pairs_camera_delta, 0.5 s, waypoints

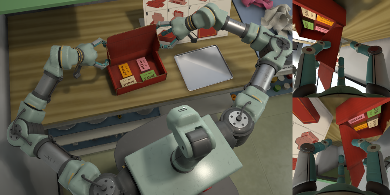R 60 -263 1167, -73 17 66, -51 52 -69, 56, tips 0 -35 146, 31 22 147, -31 18 147. L -185 -184 1120, 42 -21 88, -91 -5 42, 55, tips 0 35 147, 32 -20 147, -30 -17 146. Base. Camera 1116, 4 -40 -91

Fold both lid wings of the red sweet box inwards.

R: position x=-24 y=+36 z=+10 rotation rx=+1.2 ry=-16.4 rz=-26.0 grip=+1 thumb thumb_x=+0 thumb_y=+0 thumb_z=+0 index index_x=+0 index_y=+0 index_z=+0 middle middle_x=+0 middle_y=+0 middle_z=+0 | L: position x=+36 y=+17 z=+22 rotation rx=+1.8 ry=+15.2 rz=+26.3 grip=+1 thumb thumb_x=+0 thumb_y=+0 thumb_z=+0 index index_x=+0 index_y=-2 index_z=+1 middle middle_x=+0 middle_y=+0 middle_z=+0 | base forward=+0 left=+0 turn_left=+0.0
